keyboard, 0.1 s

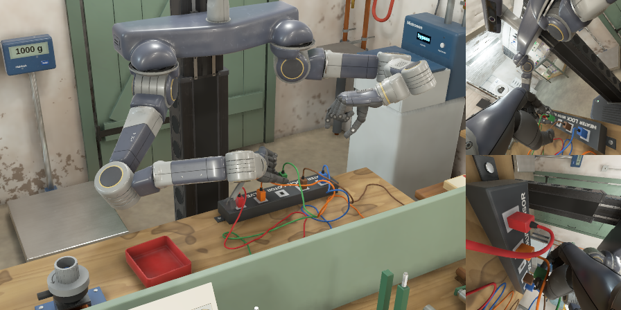R 124 815 1386, 79 51 34, -43 7 90, 8, tips 16 32 124, 16 64 125, 7 45 62, -10 43 56, -22 41 51. L 272 700 1440, -40 91 -11, 89 36 -27, 24, tips 15 -20 124, 15 -74 125, 6 -44 74, -10 -40 66, -21 -39 59. Base. Camera 900, 0 48 88, 100 0 0

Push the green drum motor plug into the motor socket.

R> w1 x8
